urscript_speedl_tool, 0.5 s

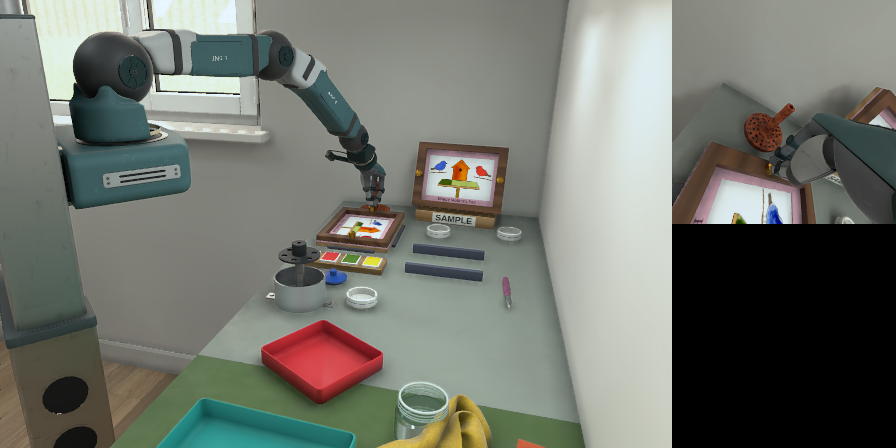R 106 452 1461, 1 100 2, 62 -2 79, 0, tips 15 41 124, 24 49 125, 6 48 124. Base. Camera 507, 0 34 94, 100 0 0

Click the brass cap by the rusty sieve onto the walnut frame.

speedl(in_tool([-0.001, 0.004, -0.022, 0.00, 0.00, 0.00]), a=5)
rq_move(255)
set_thumb([0.000, 0.000, 0.000])
set_index([0.000, 0.000, 0.000])
set_middle([0.000, 0.000, 0.000])
set_base([0.000, 0.000, 0.000])
